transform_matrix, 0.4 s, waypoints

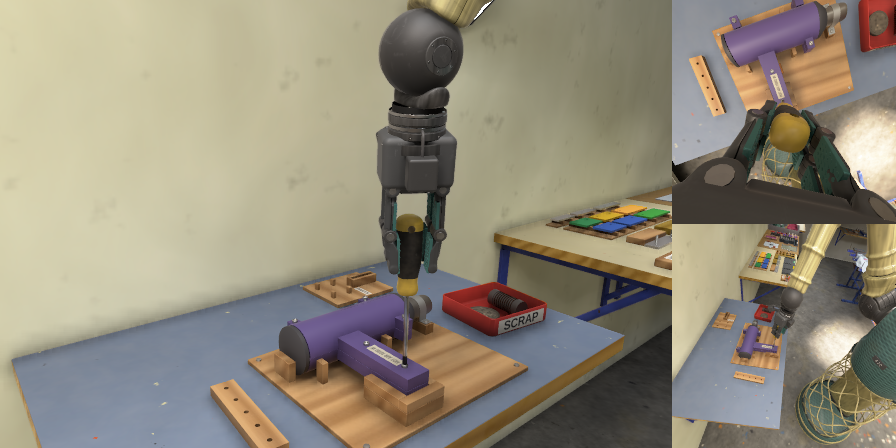R 494 -348 222, 4 -15 -99, -90 -43 3, 31. Base. Camera 344 240 411, 38 -89 -25, -92 -39 1
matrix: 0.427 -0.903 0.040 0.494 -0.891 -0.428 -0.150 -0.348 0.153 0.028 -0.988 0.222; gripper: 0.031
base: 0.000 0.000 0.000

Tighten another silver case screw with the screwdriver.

matrix: 0.560 -0.826 0.063 0.491 -0.814 -0.563 -0.141 -0.350 0.152 0.028 -0.988 0.222; gripper: 0.022
